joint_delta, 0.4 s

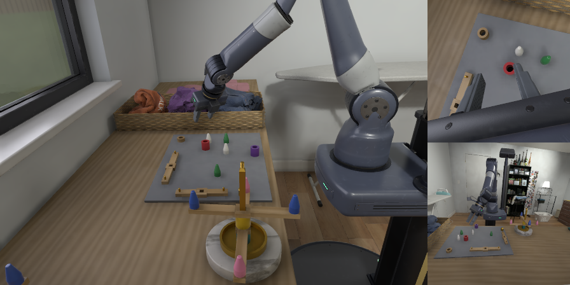R joints 11 33 97 -47 34 -98, 536 -186 154, 31 -47 -82, -84 -55 0, 46. Torso joints 479. Camera 422 775 524, 8 -89 -44, -100 -6 -5

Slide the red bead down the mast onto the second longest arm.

R525602503356436664500
